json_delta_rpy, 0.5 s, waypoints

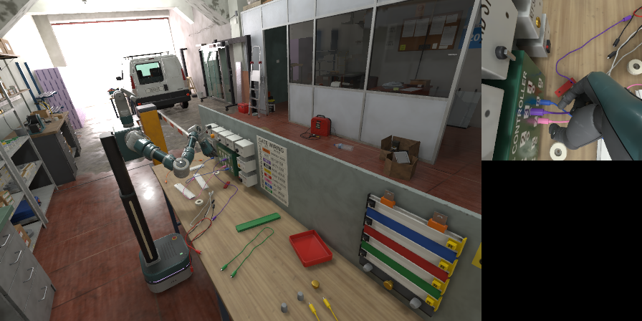R 541 -237 1094, 61 27 -75, -20 -86 -47, 14, tips 15 26 124, 15 68 126, 7 43 74, -10 41 66, -21 40 59. Base. Camera 2 -1700 1763, 40 81 -44, 86 -49 -11

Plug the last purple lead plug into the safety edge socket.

{"arm": {"position": {"x": 4.8, "y": 14.5, "z": 22.2}, "rotation": {"roll": 2.6, "pitch": -3.8, "yaw": 7.3}, "thumb": {"thumb_x": 0.2, "thumb_y": 0.1, "thumb_z": -0.2}, "index": {"index_x": 0.5, "index_y": -0.6, "index_z": 0.0}, "middle": {"middle_x": -0.8, "middle_y": 0.0, "middle_z": 0.2}, "ring": {"ring_x": 0.0, "ring_y": -0.9, "ring_z": 0.2}, "little": {"little_x": 0.3, "little_y": 0.1, "little_z": 0.1}}, "base": {"forward": 0.3, "left": -0.1, "turn_left": 0.0}}
